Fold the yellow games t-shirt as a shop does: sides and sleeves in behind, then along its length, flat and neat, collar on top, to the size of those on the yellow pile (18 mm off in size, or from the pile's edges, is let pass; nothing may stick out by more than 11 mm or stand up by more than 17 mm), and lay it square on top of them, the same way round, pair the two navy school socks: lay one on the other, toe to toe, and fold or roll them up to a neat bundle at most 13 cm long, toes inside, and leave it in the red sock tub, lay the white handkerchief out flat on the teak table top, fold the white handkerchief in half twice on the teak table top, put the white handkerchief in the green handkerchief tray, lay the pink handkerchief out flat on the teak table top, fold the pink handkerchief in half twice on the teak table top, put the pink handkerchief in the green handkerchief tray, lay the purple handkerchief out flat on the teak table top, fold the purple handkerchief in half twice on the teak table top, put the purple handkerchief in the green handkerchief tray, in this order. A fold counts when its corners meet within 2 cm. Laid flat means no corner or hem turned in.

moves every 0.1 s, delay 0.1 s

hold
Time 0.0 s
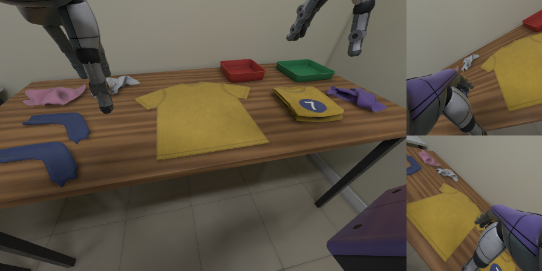C543 R552518331500600500454500589096t515488623i521606624m504606625r487607622e613518282 L462526304500600500546500411096t515512623i521394624m504394625r487393622e409495247 E473543

E504508
E512526
E519542
E519542
hold
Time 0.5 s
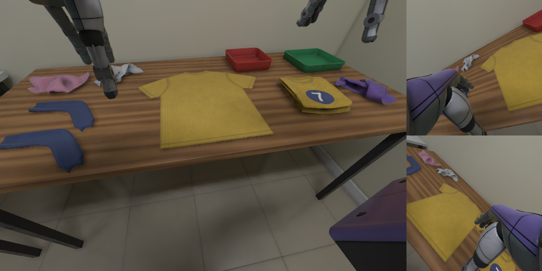C548 R556516330500600500458500591096t515488623i521606624m504606625r487607622e615516278 L465524306500600500542500409096t515512623i521394624m504394625r487393622e409493251 E475548

hold
hold
hold
hold
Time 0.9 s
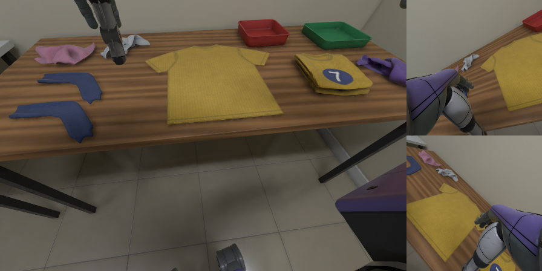C553 R560514329500600500462500592096t515488623i521606624m504606625r487607622e617514274 L469523309500600500538500408096t515512623i521394624m504394625r487393622e411491256 E477553

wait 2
B502499498
B510494492
B521487484
B533480475
B542474467
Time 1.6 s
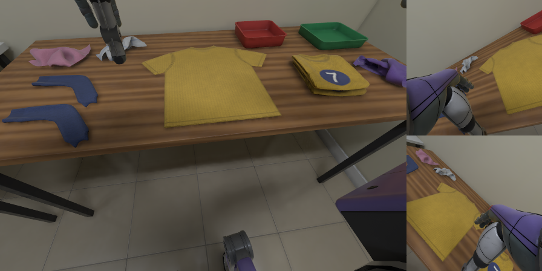C553 R560514329500600500462500592096t515488623i521606624m504606625r487607622e617514275 L469522309500600500538500408096t515512623i521394624m504394625r487393622e411492257 E477553

B549470462
B552468458
B553467458
B551468460
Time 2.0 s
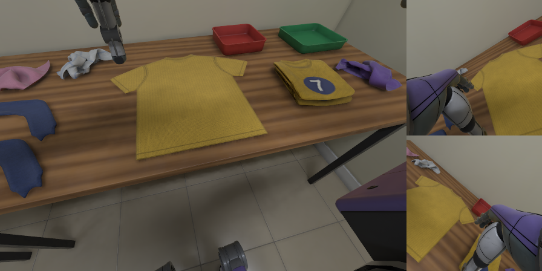C553 R560514329500600500462500592096t515488623i521606624m504606625r487607622e617514274 L469522309500600500538500408096t515512623i521394624m504394625r487393622e411491256 E477553

B546471463
B540475467
B530482476
B520488485
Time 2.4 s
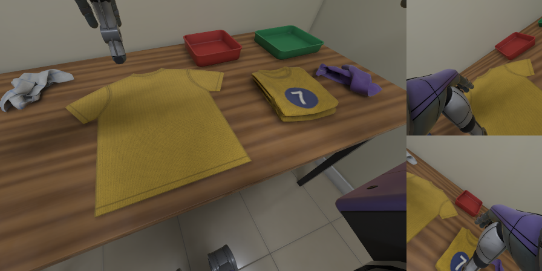C554 R560514329500600500462500592096t515488623i521606624m504606625r487607622e617514274 L469523309500600500538500408096t515512623i521394624m504394625r487393622e410491255 E477553

B508495494
hold
hold
hold
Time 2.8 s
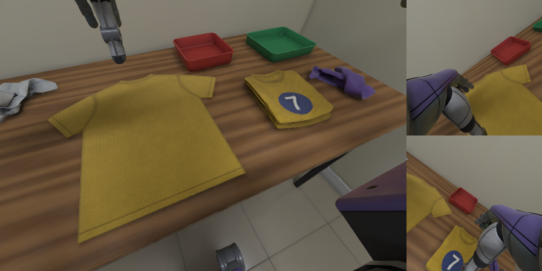C553 R560514329500600500462500592096t515488623i521606624m504606625r487607622e617514274 L469523309500600500538500408096t515512623i521394624m504394625r487393622e411491256 E477553

hold
hold
hold
hold
R500495500e501494498 L500495500e501505506
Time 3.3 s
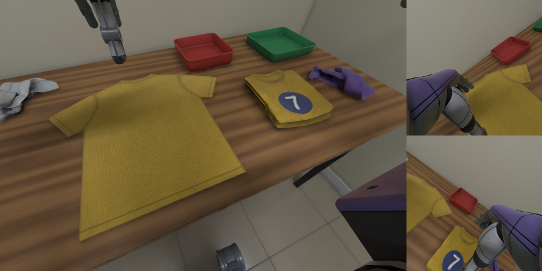C553 R560514329500600500462500592096t515488623i521606624m504606625r487607622e617514274 L469523309500600500538500408096t515512623i521394624m504394625r487393622e411491256 E477553

R500487499e501485496 L500486499e502507510
R500478499e501475493 L501478499501500500500e504504511
R500477499e501473492 L501478499e506500510
R501478500501500500500e501474493 L500479500e505496508
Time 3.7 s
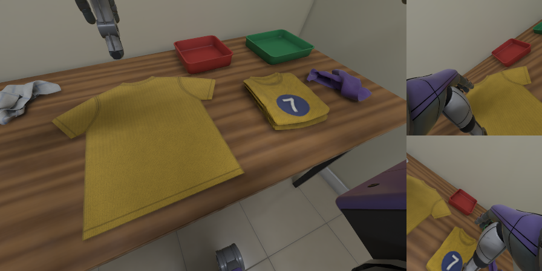C553 R560513329500600500462500592096t515488623i521606624m504606625r487607622e617512274 L468521310500600501538500408096t515512623i521394624m504394625r487393622e411497260 E477553

R500480500e502475493 L500480501e505494506
R500479501e501474493 L500479501e506493506
R500481501e501476494 L500482500e505493504
R500482501e501476495 L500483500e503490502
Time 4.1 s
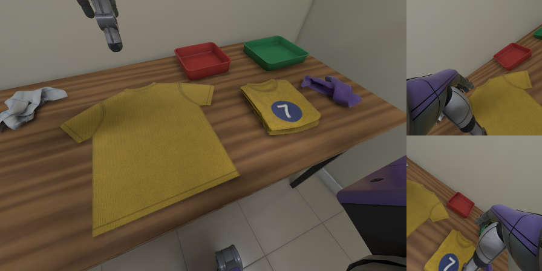C553 R559511331500600501462499592096t515488623i521606624m504606625r487607622e616508272 L468520311500600501538501408096t515512623i521394624m504394625r487393622e413503265 E477553

R499488500499500500500e502481497 L500488501e501487500
Re501489498 L500495501499500500500
R500500501
hold
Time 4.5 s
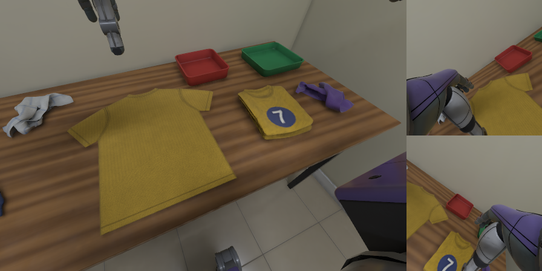C553 R558514333500600500462500592096t515488623i521606624m504606625r487607622e616508272 L467522313500600500539500408096t515512623i521394624m504394625r487393622e413506266 E477553

hold
hold
R500500500
R501501501
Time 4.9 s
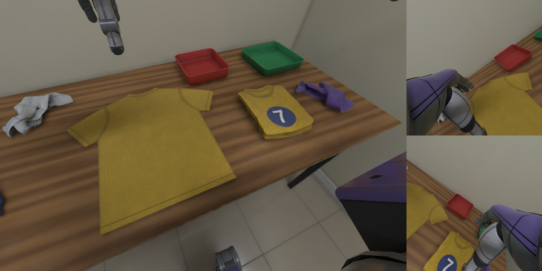C553 R559513333500600500462500592096t515488623i521606624m504606625r487607622e616508272 L467522313500600500539500408096t515512623i521394624m504394625r487393622e413506266 E477553

R503504504499499502500
R505508509499498504500e502512503
R507514514498497505500e502515504
R508519518497496506500e501520507
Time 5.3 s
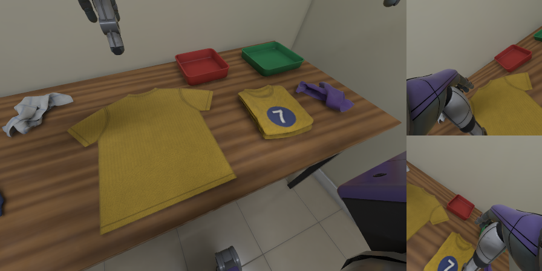C553 R560516335496600499460500592096t515488623i521606624m504606625r487607622e617511273 L467522313500600500538500408096t515512623i521394624m504394625r487393622e413506266 E477553

R507526523497494507500e499527512
R503532526497492508500e497531514
R498538529498490508500e494534518 Le500501500
R490544531498488507500e490535521
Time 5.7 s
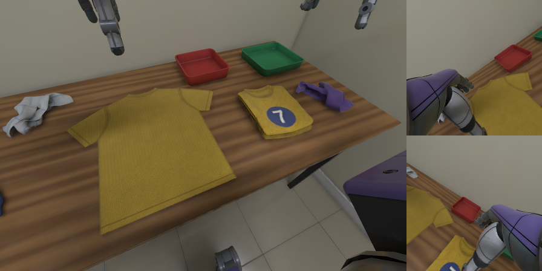C553 R562528345486599493451499587096t515488623i521606624m504606625r487607622e616521277 L467522313500600500539500408096t515512623i521394624m504394625r487393622e413506266 E477553

R481545532499487506500e484534525
R471549532499485505500e478533529
R462550530500483504500e474528530
R454547527502482502500e471521530
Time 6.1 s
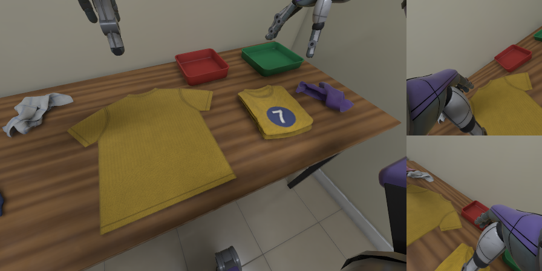C553 R552548358479597487433496575096t515488623i521606624m504606625r487607622e609536288 L467522313500600500539500408096t515512623i521394624m504394625r487393622e413507267 E477553

R448545524504482500500e467518531
R446539520505482498500e465512529
R446533515506482496500e464507527
R448528512507482495500e465502524
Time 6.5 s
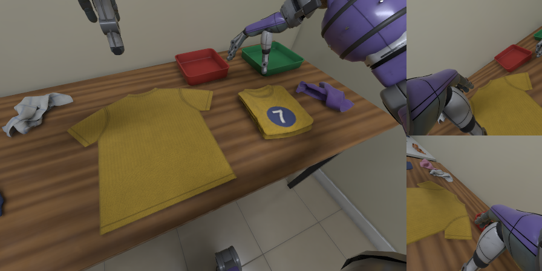C553 R530566368484598486415494553096t515488623i521606624m504606625r487607622e595544302 L467522313500600500539500408096t515512623i521394624m504394625r487393622e413507267 E477553

R453524509508483494500e467499521
R459518508508485495500e471496517
R467514506507488495500e476495513
R473510504507490495500e480495510
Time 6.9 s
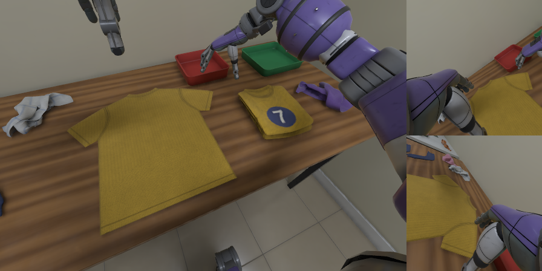C553 R511576372495600494405497530096t515488623i521606624m504606625r487607622e580544311 L467522313500600500539500408096t515512623i521394624m504394625r487393622e413506267 E477553

R481506503505493496500e486495506
R489503502503496498500
R496502501
hold
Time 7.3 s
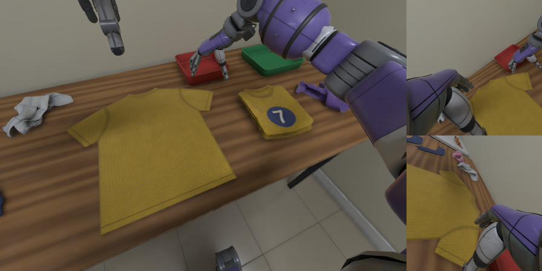C553 R504579374500600500402500521096t515488623i521606624m504606625r487607622e573542315 L467522313500600500539500408096t515512623i521394624m504394625r487393622e413507267 E477553

hold
R500500500t500501500i500499500m500499500r500499500 L504504498500503500500t500499500i500501500m500501500r500501500e498496497
Rt500502501i500498501m500498500r500498500 L508508497500505500500t500498501i500502501m500502500r500503500e496494495
R499501500t500507502i500496501m500497500 L511511495500507500500t500491503i500506502m500505501r500502500e496492494
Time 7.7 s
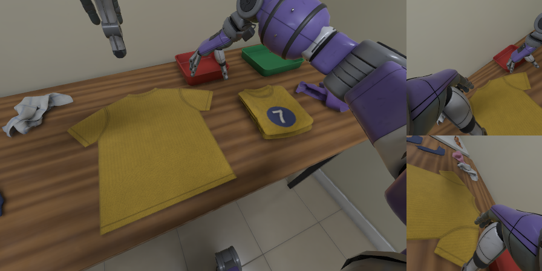C553 R504579374500600500402500522096t515489623i521605624m504606625r487606622e573542315 L468523313500600500536500407096t515511623i521395624m504394625r488394622e412506266 E477553

Rt500502501i500498501m500497500r500498500 L513512495500508500500t500498501i500502501m500503500r500503500e496492494
R499502501500499500500 L514514495500508500500e497493495
R499502501t499500500i500499500m500498500r500498500 L516515494500509500500t500500499i500501500m500501500r500502500e498496497
R499502501t500505501i500497501m500499500r500498500 L517516494500510499500t500496501i500501500r500502500e499502500
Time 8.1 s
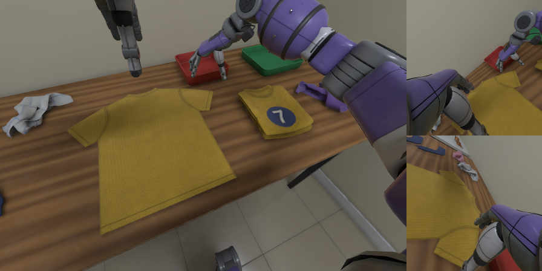C553 R504579374500600500402500521096t515491624i521603625m504603625r488604622e573542315 L474529311500600500525500403095t515508624i521398625m504398625r488397622e411503264 E477553

R499502501t500502500i500499500m500498500 L517517493500511499500t500485503i500506502m500504500r500504500e500505502
R498502501t500504501i500497501r500497500 L518518493500512500500t500497500i500503500e501510505
R498502501501499500500t500515503i500490502m500495501r500495500 L519519493500512500500t500493501i500505501r500504500e501512506
R499503501t500502500i500501499m500496500r500496500 L520521493500513500500t500507498i500498499m500501500r500502500
